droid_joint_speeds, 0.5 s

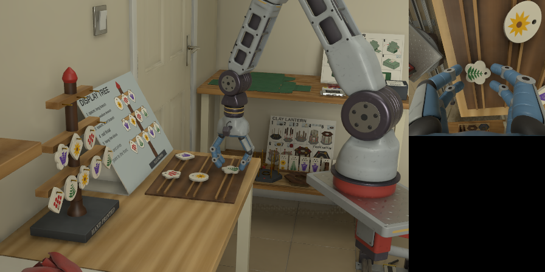R joints 54 27 132 -1 21 -17, 530 -325 39, 0 -1 -100, 81 -59 1, 51, tips 18 -34 146, 18 33 146, -18 33 146, -18 -34 146. Torso joints 385. Base. Camera 1152 1109 614, -33 -89 -30, -94 34 2

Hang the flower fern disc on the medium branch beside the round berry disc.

[0.00, 0.07, 0.00, 0.00, -0.07, 0.00, 0.81, 0.000, 0.013, 0.002, 0.000, -0.007, 0.002, 0.000, -0.008, 0.002, 0.000, 0.008, 0.002, 0.000, 0.000, 0.000, 0.000]
